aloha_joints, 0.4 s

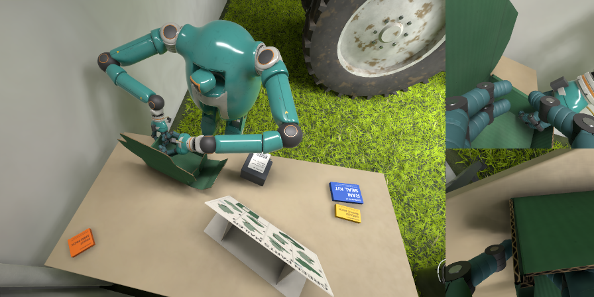R joints 67 62 -84 129 43 -69 4, 382 -166 33, 35 8 -93, 1 100 9, 3, tips 0 -12 145, 12 8 146, -12 9 146. L joints 67 51 -71 106 114 -19 71, 444 -59 182, 13 -92 -38, -87 -29 40, 18, tips 0 18 146, 12 -17 147, -12 -18 147. Torso joints 483. Base. Camera 787 402 898, -50 -25 -83, -44 90 0
[1.171, 0.892, -1.234, 1.852, 1.983, -0.333, 1.233, 0.14, 0.000, 0.018, 0.146, 0.012, -0.017, 0.147, -0.012, -0.018, 0.147, 1.168, 1.076, -1.472, 2.253, 0.747, -1.208, 0.070, 0.03, 0.000, -0.012, 0.145, 0.012, 0.008, 0.146, -0.012, 0.009, 0.146, 0.483, 0.000, 0.000, 0.000]

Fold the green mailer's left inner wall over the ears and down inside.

[1.164, 0.886, -1.231, 1.845, 1.985, -0.336, 1.225, 0.15, 0.000, 0.018, 0.146, 0.012, -0.017, 0.147, -0.012, -0.018, 0.147, 1.164, 1.073, -1.474, 2.252, 0.743, -1.208, 0.073, 0.00, 0.000, 0.010, 0.133, 0.012, -0.009, 0.137, -0.012, -0.008, 0.137, 0.483, 0.000, 0.000, 0.000]
